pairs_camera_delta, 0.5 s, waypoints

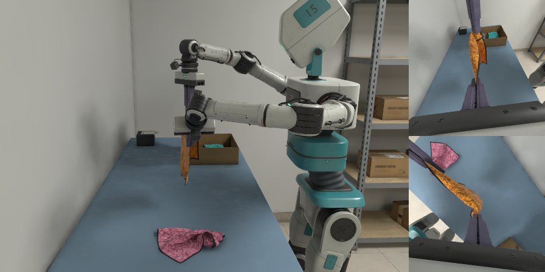R -59 -88 1443, -1 97 24, -68 -18 71, 2. L -51 24 1279, -13 41 90, 99 -3 16, 2. Base. Camera 611, 0 -97 -24

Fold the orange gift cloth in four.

R: position x=-4 y=+15 z=-3 rotation rx=-0.3 ry=-20.5 rz=-5.0 grip=-1 | L: position x=-3 y=-11 z=-21 rotation rx=-10.4 ry=+3.3 rz=-0.7 grip=-2 | base forward=+0 left=+0 turn_left=+0.0
